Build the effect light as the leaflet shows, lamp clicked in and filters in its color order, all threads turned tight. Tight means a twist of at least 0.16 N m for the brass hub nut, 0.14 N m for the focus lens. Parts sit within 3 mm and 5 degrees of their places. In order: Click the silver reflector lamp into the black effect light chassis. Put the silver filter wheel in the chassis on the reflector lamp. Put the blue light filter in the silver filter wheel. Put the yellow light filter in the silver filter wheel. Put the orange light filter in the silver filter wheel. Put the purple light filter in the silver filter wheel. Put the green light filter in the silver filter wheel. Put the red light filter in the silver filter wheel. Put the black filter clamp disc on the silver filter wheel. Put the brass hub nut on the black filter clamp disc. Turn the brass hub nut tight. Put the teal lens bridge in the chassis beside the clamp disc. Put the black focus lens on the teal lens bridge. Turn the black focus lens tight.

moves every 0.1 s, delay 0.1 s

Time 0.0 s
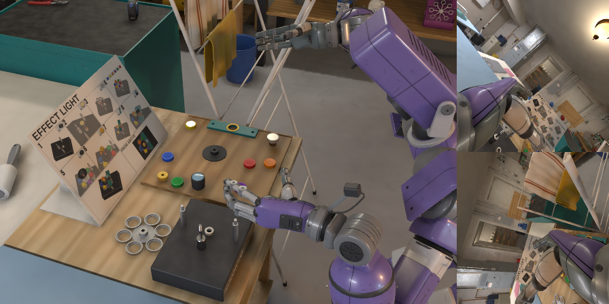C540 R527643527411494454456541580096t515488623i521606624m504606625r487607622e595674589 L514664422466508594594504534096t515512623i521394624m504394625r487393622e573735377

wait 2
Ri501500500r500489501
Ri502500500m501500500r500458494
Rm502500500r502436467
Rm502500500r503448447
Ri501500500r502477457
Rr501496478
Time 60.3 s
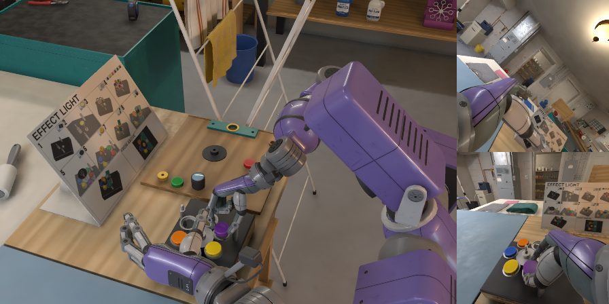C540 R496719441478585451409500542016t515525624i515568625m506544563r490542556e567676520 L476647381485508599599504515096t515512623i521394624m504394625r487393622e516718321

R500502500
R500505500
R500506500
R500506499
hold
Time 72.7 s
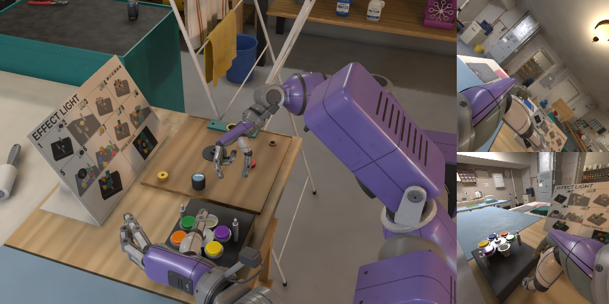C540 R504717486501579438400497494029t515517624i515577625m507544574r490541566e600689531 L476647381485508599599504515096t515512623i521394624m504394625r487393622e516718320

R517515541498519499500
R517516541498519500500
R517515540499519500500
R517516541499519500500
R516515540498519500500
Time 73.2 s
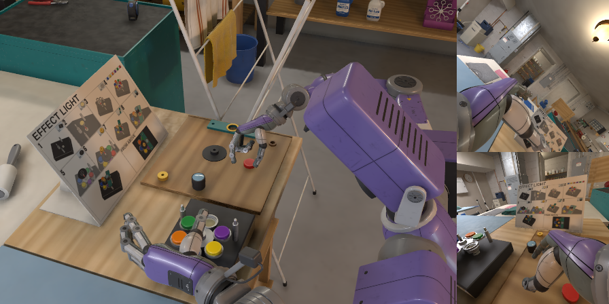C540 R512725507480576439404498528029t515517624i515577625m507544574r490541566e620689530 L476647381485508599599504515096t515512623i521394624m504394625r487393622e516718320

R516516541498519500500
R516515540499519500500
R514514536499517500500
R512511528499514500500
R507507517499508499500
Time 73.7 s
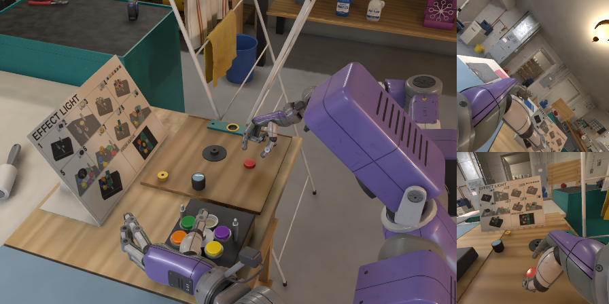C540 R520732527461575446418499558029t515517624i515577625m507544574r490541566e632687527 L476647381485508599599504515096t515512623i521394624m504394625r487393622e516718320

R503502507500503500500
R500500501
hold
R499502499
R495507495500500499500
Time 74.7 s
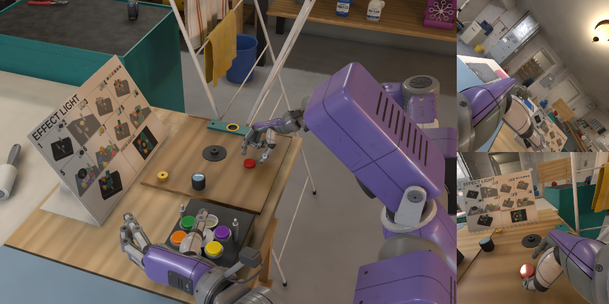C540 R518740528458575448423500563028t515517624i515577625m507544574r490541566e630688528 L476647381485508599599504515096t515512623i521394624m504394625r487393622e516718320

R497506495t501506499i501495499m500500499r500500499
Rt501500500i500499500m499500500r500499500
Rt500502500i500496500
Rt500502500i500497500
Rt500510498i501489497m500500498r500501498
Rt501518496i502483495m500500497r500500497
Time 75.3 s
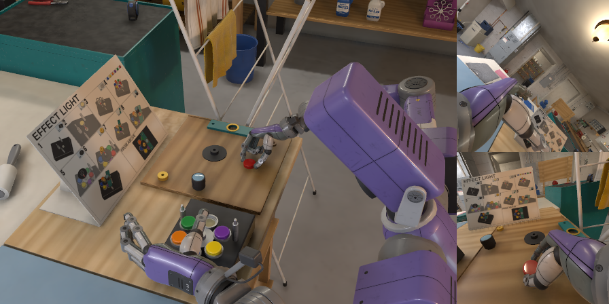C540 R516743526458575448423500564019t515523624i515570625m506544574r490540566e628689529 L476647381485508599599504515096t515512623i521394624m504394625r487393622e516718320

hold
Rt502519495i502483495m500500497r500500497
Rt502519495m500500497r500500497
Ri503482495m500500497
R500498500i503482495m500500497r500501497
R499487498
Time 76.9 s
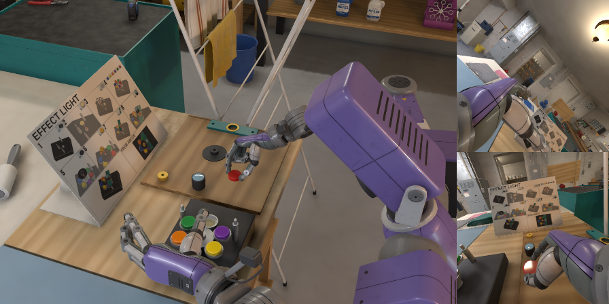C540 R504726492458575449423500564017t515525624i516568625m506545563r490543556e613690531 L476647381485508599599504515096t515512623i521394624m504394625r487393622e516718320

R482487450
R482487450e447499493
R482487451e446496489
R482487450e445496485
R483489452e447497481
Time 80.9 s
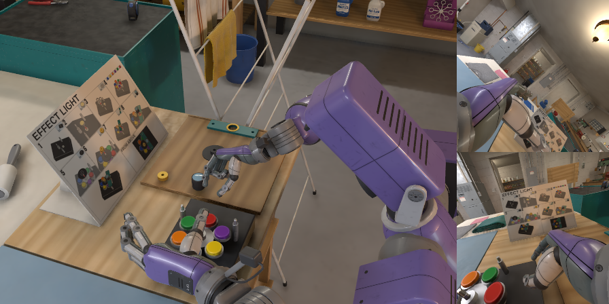C540 R491719475453573451428501570021t515522624i515572625m506543573r490540564e588690529 L476647381485508599599504515096t515512623i521394624m504394625r487393622e516718320

R506513557500509501500e535500505
R506513556500509501500
R505513556500509501500
R506514557499509501500
R506514557499509500500
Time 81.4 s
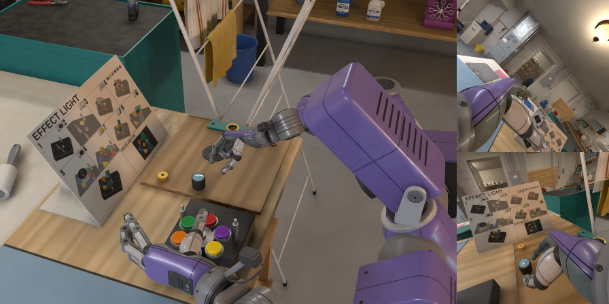C540 R494725504444572458440500580021t515522624i515572625m506544574r490540566e605691531 L476647381485508599599504515096t515512623i521394624m504394625r487393622e516718320

R506513556500508500500
R505513555500508501500
R506513555500509501500
R506512551500508501500
R505510544500507501500
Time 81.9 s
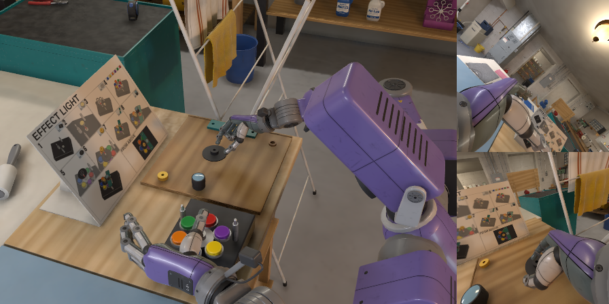C540 R497732533438571466452500588021t515522624i515572625m506544574r490540566e613692531 L476647381485508599599504515096t515512623i521394624m504394625r487393622e516718320

R503507528500505500500
hold
hold
hold
R494506497
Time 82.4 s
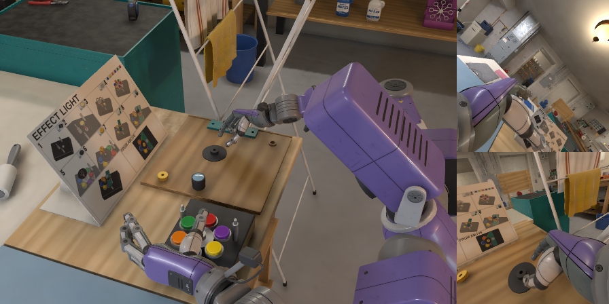C540 R498734543436571470457500590021t515522624i515572625m506544574r490540566e614692531 L476647381485508599599504515096t515512623i521394624m504394625r487393622e516718320

R488512494e486501501
R485516493
R487513494t500502500i500499500
R490512495t500508500i500493500
R492509496t500502500i500496500
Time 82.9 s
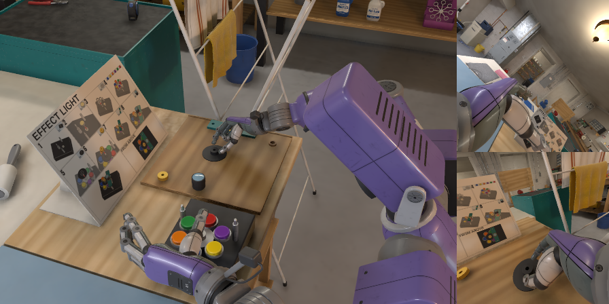C540 R492740540436571469457500590020t515523624i515572625m506544574r490540566e608694531 L476647381485508599599504515096t515512623i521394624m504394625r487393622e516718320

R495506498t500505499i500495499m500500499r500500499
Rt499500500i499499500m500500501r500499500
R500500500t499503500i499497500
Rm500500501
Rt499503500i500496500
Rt500499500r500501500
Rt500504499i501496499m500500499r500501499
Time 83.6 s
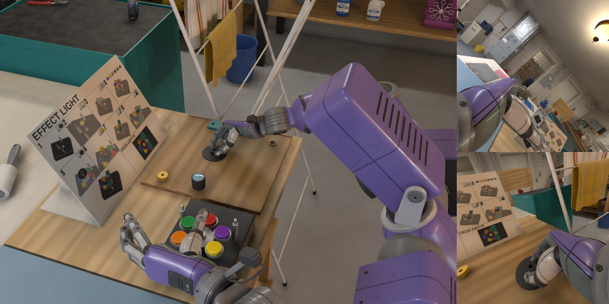C540 R491742539436571470457500590012t515527624i515565625m506544574r490540566e606695531 L476647381485508599599504515096t515512623i521394624m504394625r487393622e516718320

Rt500509498i501492498m500500497r500500497
Rt500508498i501494498r500500497
Rt500506499i501495499m500500497r500500497
R500498500m500500497r500500497
R500487498m500500497r500500497
R499474493m500500497r500500497
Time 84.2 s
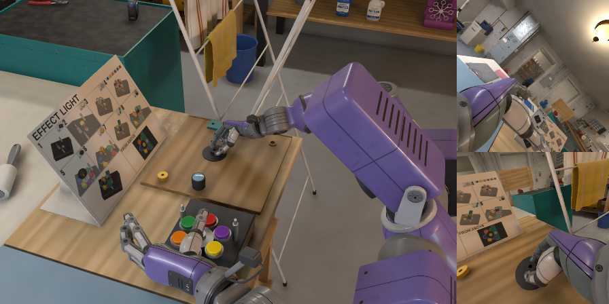C540 R491742539436571470457500590010t515529624i516564625m506544570r490540561e606695531 L476647381485508599599504515096t515512623i521394624m504394625r487393622e516718320

R498467479
R498467465500499501500m500500497r500501498
R498471455
R497474452500498500500t501507498i500493498m500501498r500501499
R497477449t502508498i501492498m500501498r500501499
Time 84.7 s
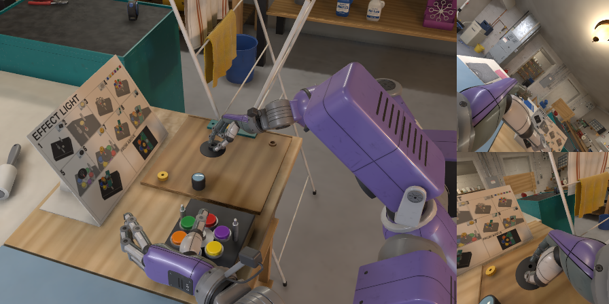C540 R490726524436570469457500590010t515529624i516565625m506544566r490541558e606692531 L476647381485508599599504515096t515512623i521394624m504394625r487393622e516718320

R497479449500498500500t502510497i501490497m500501498r500501498e481494499
R497481448t501508498i501492498m500500498
R497483448500498500500t501506499i501493498r500501499
R497485447t500504499i500495499
R497487446m500500501r500500501
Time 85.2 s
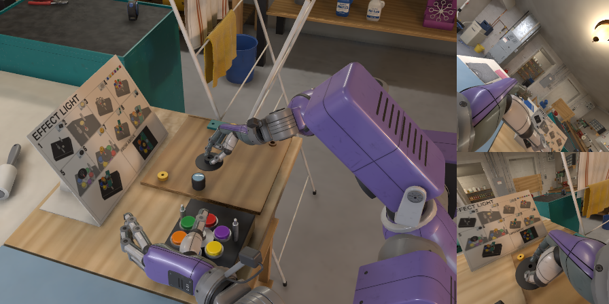C540 R488716498437570468454499589010t516529624i515564625m507545563r490543556e596690531 L476647381485508599599504515096t515512623i521394624m504394625r487393622e516718320

R496488446500498500500i501495499e461496490
R496489447e459493487
R497489445500498499500t501505499e455493482
R497491446t501506499i501494498m500500501e454494479
R497491445499498500500e454493474
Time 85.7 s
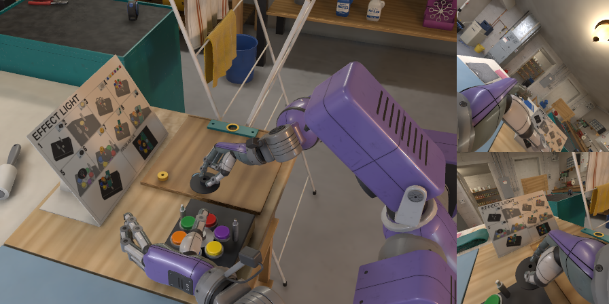C540 R487710470438571466452500588010t516529624i516565625m507545564r490542557e575688525 L476647381485508599599504515096t515512623i521394624m504394625r487393622e516718320

R497492445e455492471
R497490446500498500500
R497493449
R498503461500499500500
R499512474i500494499
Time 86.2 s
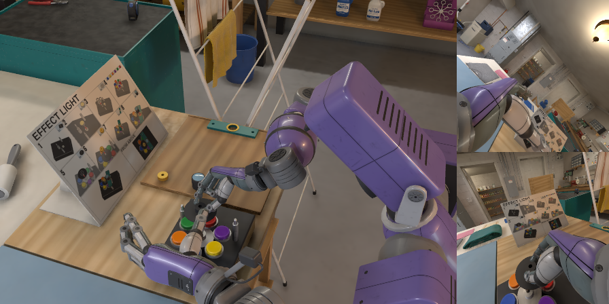C540 R485706443439571465450500587010t516529624i516564625m507545565r490542557e552685510 L476647381485508599599504515096t515512623i521394624m504394625r487393622e516718320

R500512490
hold
hold
R500500500r500500501
Re501496502
R500503499
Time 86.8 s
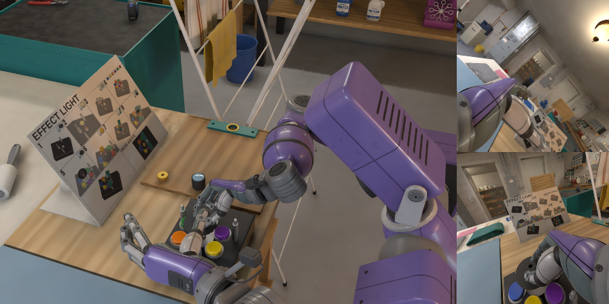C540 R485710439439570464450500586010t516529624i515565625m507545565r490542557e548687505 L476647381485508599599504515096t515512623i521394624m504394625r487393622e516718320

R501507499501500501500
R501511499
R500514500
R500516500
R500517500
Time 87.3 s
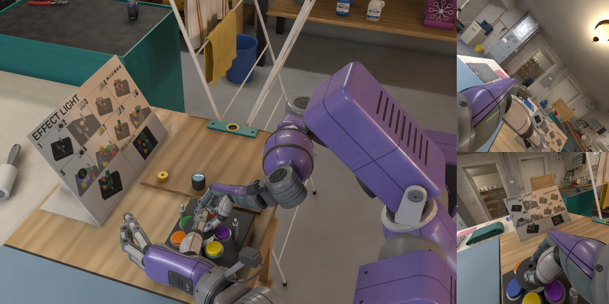C540 R485714439438570465450499586010t516530624i515565625m507545565r490542558e548689504 L476647381485508599599504515096t515512623i521394624m504394625r487393622e516718320

R500512500
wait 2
R500501500t500504499i501495499
R500502500t500501500i500498500
R500501500t500499500i500501500
Rt500498500i500501500
R500499500t500498500i500502500
R500496500t500497500i500503500
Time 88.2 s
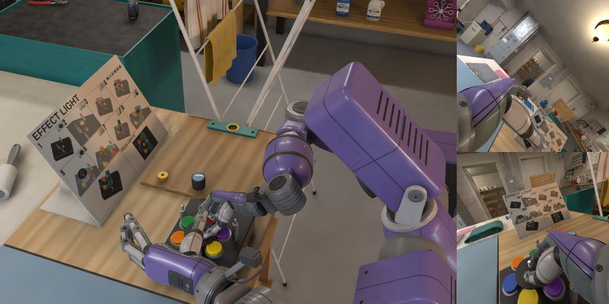C540 R485718439438570465450499586012t516528624i515566625m507545565r490542558e548692505 L476647381485508599599504515096t515512623i521394624m504394625r487393622e516718320

R500487499t500495500i500505500m500500501r500499501e499489500
R500478499t499495500m500500502r500499504
R500473500m500499507r500499505
R500474500m500499507r500499505
R500483500r500499504
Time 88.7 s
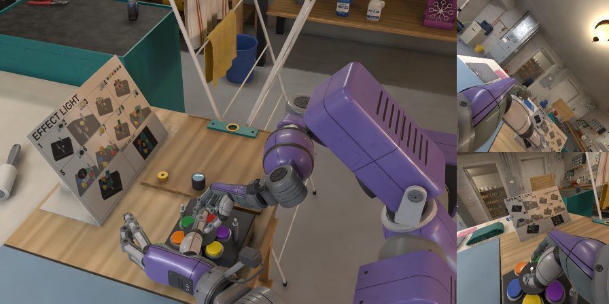C540 R485711438438570465449499586020t516523624i515571626m507544568r490541562e548687504 L476647381485508599599504515096t515512623i521394624m504394625r487393622e516718320

hold
Rm500500502
Rr500500501
hold
Rt500496501i500505501m499500504
Rt499486502i501514502m499504521
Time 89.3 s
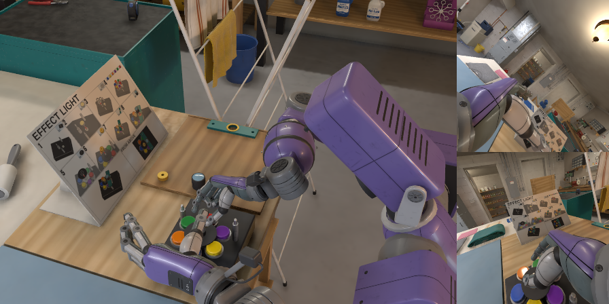C540 R485707438438570465450499586020t515522624i515572626m507543574r490540566e547685504 L476647381485508599599504515096t515512623i521394624m504394625r487393622e516718320

Rt500475501i503523501m498524542
Rt500471498i505527498m499554545
Rt500478497i506520497m499553529
Ri506511497m502540509
Rm502518500
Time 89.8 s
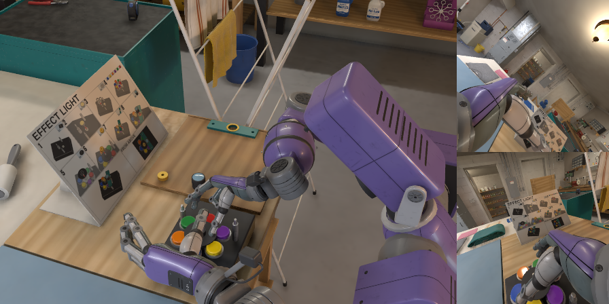C540 R485707438438570465450499586094t515490624i521604625m504594626r490540566e547685504 L476647381485508599599504515096t515512623i521394624m504394625r487393622e516718320

hold
hold
hold
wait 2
R494501511503497498500t500508502i500499500m500496500
R488503523506494495500t500514502i500494500m500491500e516496518
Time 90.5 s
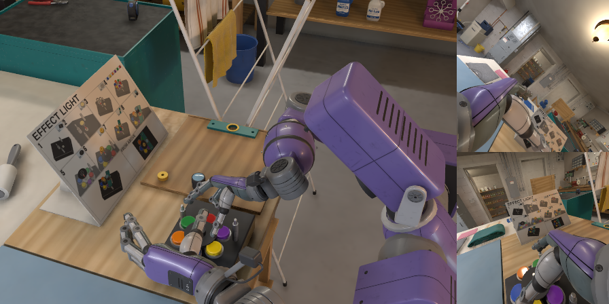C540 R485707439438571465449499586096t515488623i523601626m506606625r490540566e547685504 L476647381485508599599504515096t515512623i521394624m504394625r487393622e516718320

R483505535508491493500t500516501i500492499m500488500e523494523
R481506540510489492500t500512500m500488500e524494522
R479506544511489491500t500509499i500493499m500488500
R479506544511489491500t500511500i500489500m500488500
R479507544510489491500t500513500i500487500m500488500
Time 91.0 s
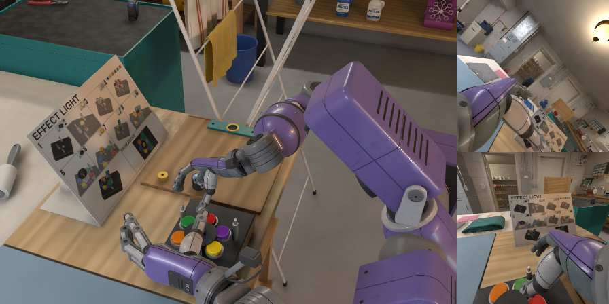C540 R476710458455584468435494576067t515507624i523590625m506588625r490540566e557683514 L476647381485508599599504515096t515512623i521394624m504394625r487393622e516718320

R479509543510488491500t500506500i500488500m500488500
R478511544511488491500t500503500i500495500m500495500
R479512542511489492500t500502500i500495500m500495500e502495501
R479514542511489492500m500498500e499497499
R478515543511488491500t500499500i500499500m500499500e495498496
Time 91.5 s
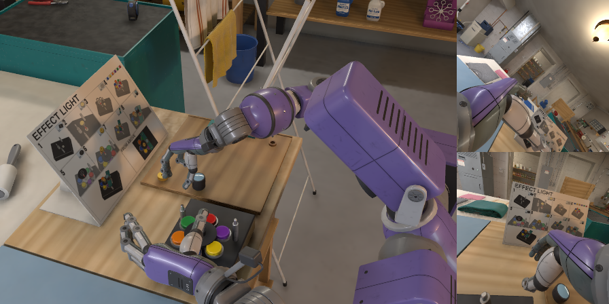C540 R466716480475594477420493559044t515517624i523576625m506576625r490540566e562682517 L476647381485508599599503515096t515512623i521394624m504394625r487393622e516718320

R478519543511488491500t501508499i500496499m500495499r500500499
R479519542511489492500t500502500i500499500m500499500r501500500
R480522541511489492500t500507499i500497499m500497499r500500499
R481522539511489492500t500498500i500501500m500502500r500500501
R484520531509492493500
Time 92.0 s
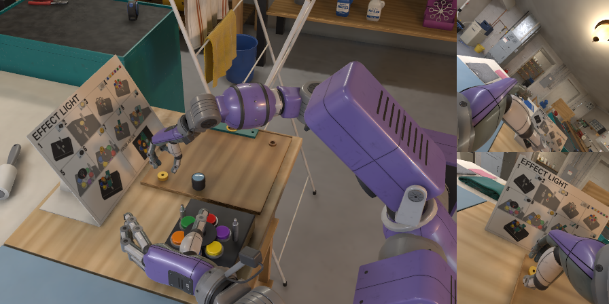C540 R456726502494599492409497541035t515522624i523572625m506572625r490540565e557683513 L476647381485508598599504515096t515512623i521394624m504394625r487393622e516718320

R488515522507494495500m500502501
R494508511i500501501
hold
R500501500
hold
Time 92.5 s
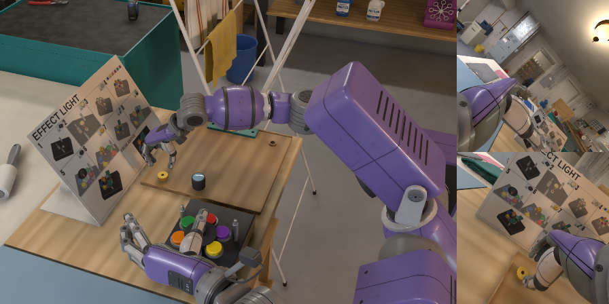C540 R453731511500600500406500534040t515520624i523574626m506574625r490540566e551685508 L476647381485508599599504515096t515512623i521394624m504394625r487393622e516718320

R499502499
R500509499
R500517500
R500521500
R499520500t500502501i500496500m500497500
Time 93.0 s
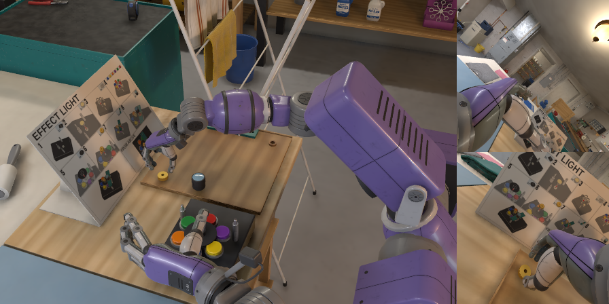C540 R453735511500600500406500534040t515519624i523574626m506574625r490540566e551687508 L476647381485508599599504515096t515512623i521394624m504394625r487393622e516718320

R500517499t500508501i500491500m500491500
R500513500501500500500t500506500i500494500m500494500
R501508500t500507499i500496499m500497499r500500499
R500503500t501513497i500493498m500494498r500500497
Rt501519495i499490498m500491497
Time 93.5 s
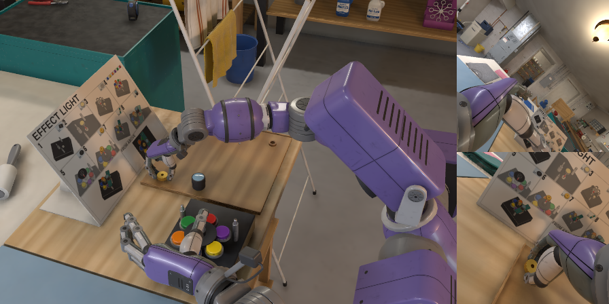C540 R453742510500600501406500534026t515526624i523567625m506568625r490540566e551691508 L476647381485508599599504515096t515512623i521394624m504394625r487393622e516718320

Ri499490498r500500497
Rt501517495m500492497r500500497
Rm499491497r500500497
Rr500500497
Rr500500497
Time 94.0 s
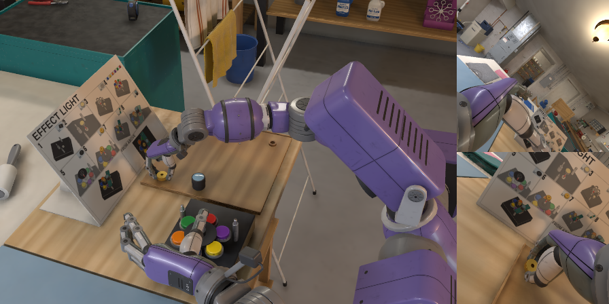C540 R453742510500600501406500534022t515529624i524565625m506566625r490540561e551691508 L476647381485508599599504515096t515512623i521394624m504394625r487393622e516718320

hold
Rm500492497r500501497
hold
hold
R501486498500499500500r500501499
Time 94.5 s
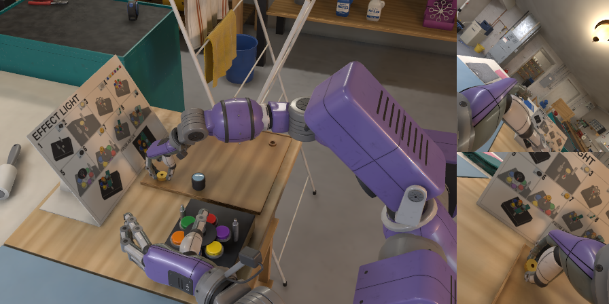C540 R453742510500600501406500534022t515529624i524565625m506566625r490541557e551691508 L476647381485508599599504515096t515512623i521394624m504394625r487393622e516718320

R503472493500497500500e503484504
R509465480500493500500e507480508
R515468467500489500500
R519470458500485500500
R520473455499484500500
